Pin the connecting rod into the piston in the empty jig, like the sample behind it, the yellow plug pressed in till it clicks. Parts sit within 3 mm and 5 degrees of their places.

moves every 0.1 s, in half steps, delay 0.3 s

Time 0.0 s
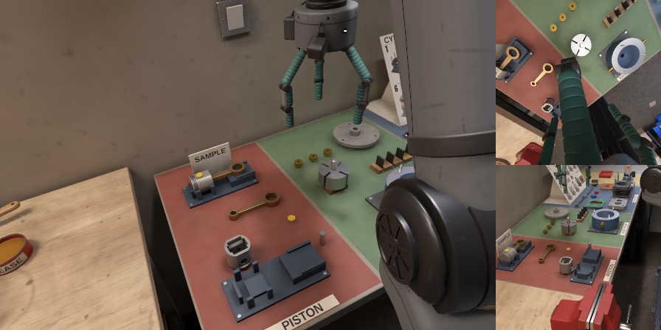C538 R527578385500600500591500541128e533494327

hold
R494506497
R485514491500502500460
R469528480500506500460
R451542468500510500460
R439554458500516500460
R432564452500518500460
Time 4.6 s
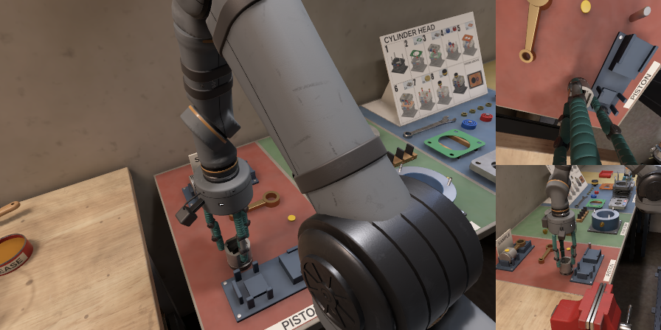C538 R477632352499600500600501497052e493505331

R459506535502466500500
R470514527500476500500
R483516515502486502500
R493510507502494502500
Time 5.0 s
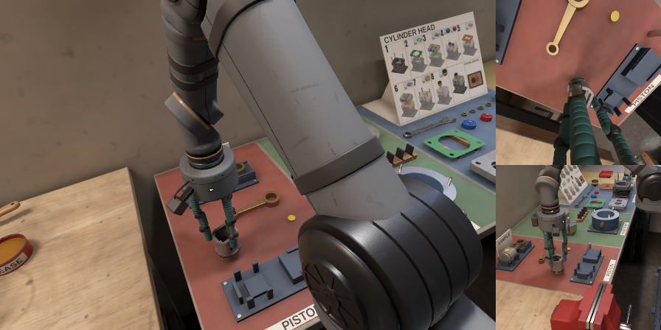C538 R470629359500600500598500517052e490507331

R498506500500500500526
R500502500
R500502500500500500500
hold
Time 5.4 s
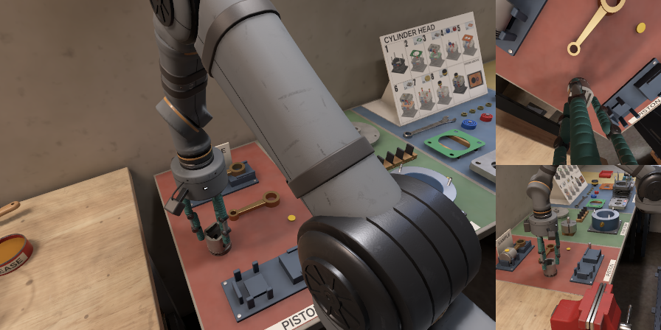C538 R465632363499600500595501530052e487511334

hold
hold
hold
R503502496503500505500
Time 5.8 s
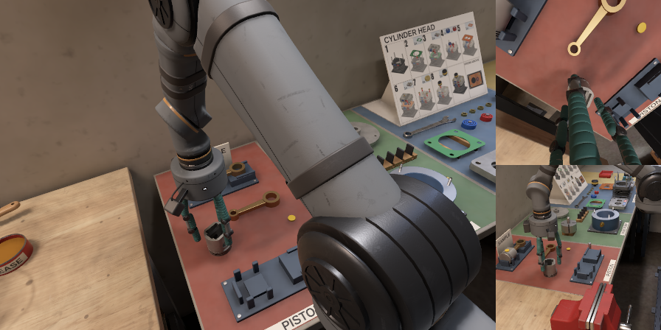C538 R465632363500600500596500529073e487511334

R505504493508500510500
R508504491512500512500
R509506487513500515500
R508506489515500517500
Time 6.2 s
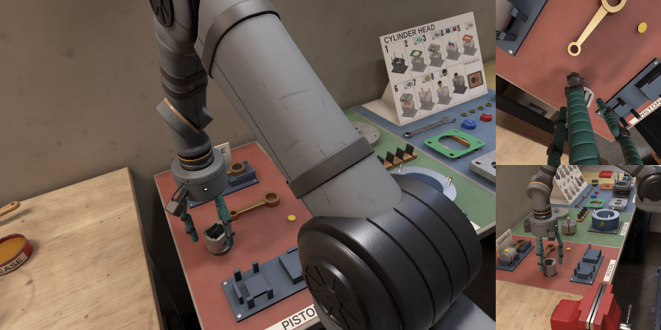C538 R465633362498600501596501530078e488511334

R511504494513500515500
R513502496510500512500
R509502496508500512500
R505502493508500510500
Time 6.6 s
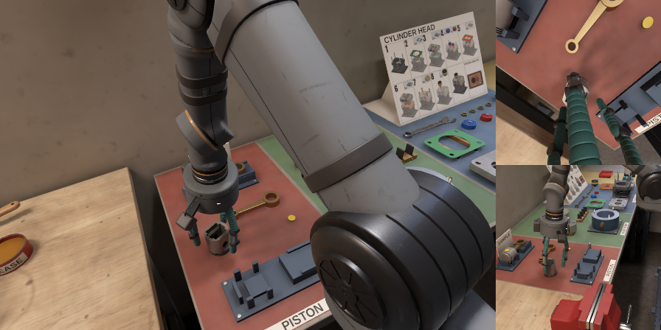C538 R467634360486598513595509530078e495508332

R506504491508500510500
R503504493506498511500
R505502493506498511500
R506500491506500509500
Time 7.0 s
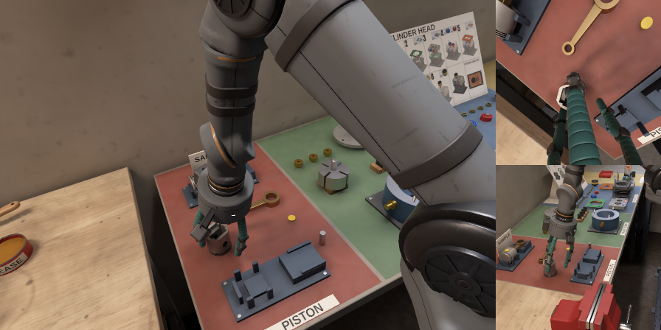C538 R470635359480596520594513531078e503510328

R499500494505500507500
hold
hold
hold
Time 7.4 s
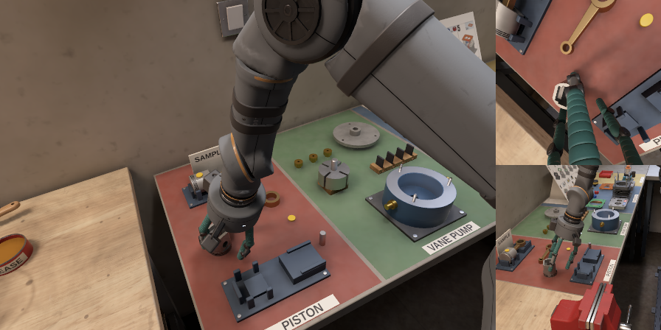C538 R472635358473593525593518531078e513515321

R500504500
R500508498
R500510500
R502508500500500498500
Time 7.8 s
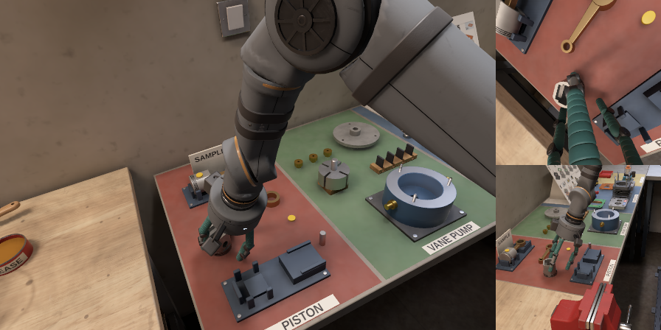C538 R471636357472592526593519532078e515516320

R502504500
R500502500
hold
R500500500500500500479
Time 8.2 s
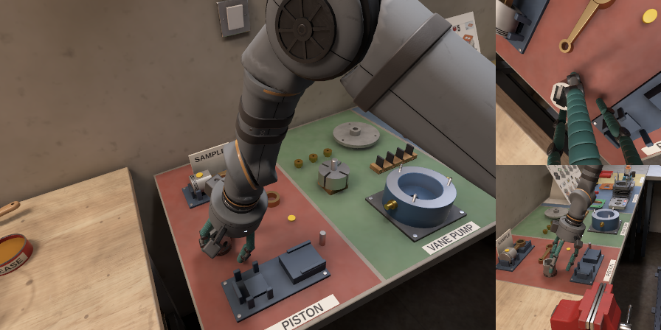C538 R471637357472592526593519532078e515517320

hold
hold
hold
hold
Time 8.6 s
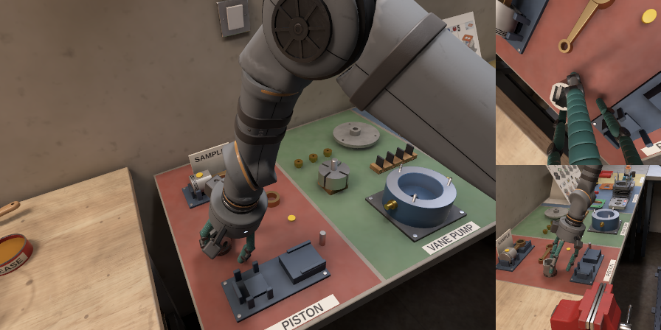C538 R471638357472593526593519532078e514517320

hold
hold
hold
R502488498494504501490
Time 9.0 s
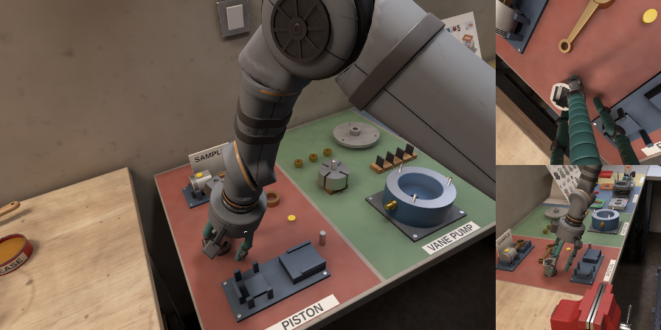C538 R471638357472593526593519532064e514517320

R505476495487508502500
R506462491477520506500
R511452484462532507500
R514452480451542509500
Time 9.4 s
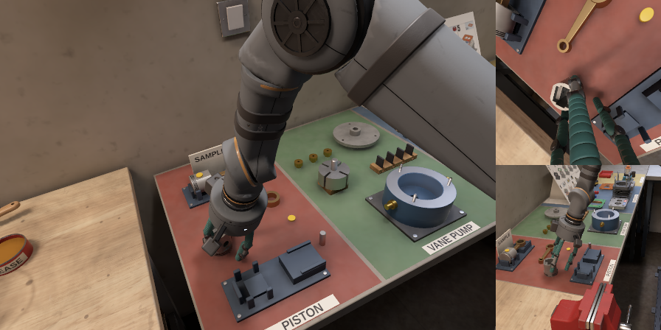C538 R472636357473593523594520529064e514517321

R515462476443548510500
R515468476441550511500
R515470476441552511500
R517472477441552511500
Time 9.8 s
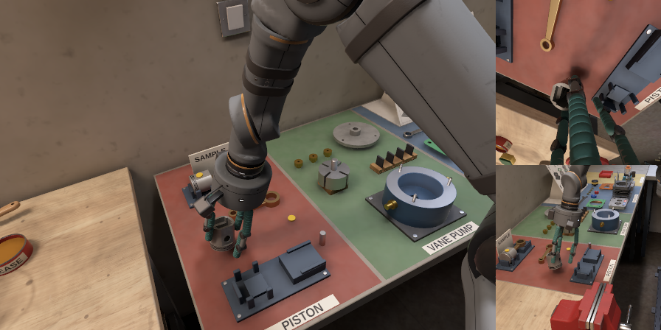C538 R475627353471596501596529496064e518508326

R517474477441550511500
R515476476441550511500
R517478475441550509500
R519478475441550511500
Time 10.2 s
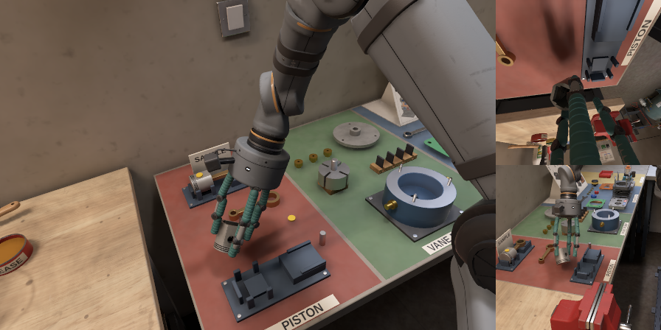C538 R478620347456584469580520443064e528511338

R519480475441550511500
R521484474439550511500
R524492472441548509500
R523508474449542509500
